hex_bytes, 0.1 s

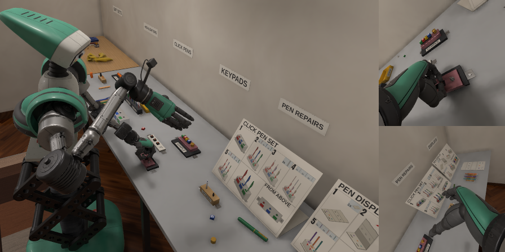R -6 510 883, 50 59 64, 67 20 -71, 96, tips 15 -12 123, 21 106 124, 4 106 125, -13 107 122, -28 104 102. L -160 901 1072, 0 100 -2, -78 -1 -62, 0, tips 16 -37 103, 19 -54 104, 6 -43 68, -10 -40 61, -21 -40 56. Base. Camera 919, 3 54 84, 100 -6 0

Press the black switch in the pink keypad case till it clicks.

80080080080080080000080080080080080080080080080080080080080080080080380D78E80B7E08A0FFF80080080080A7E87FE800800800800800800800800800800800800
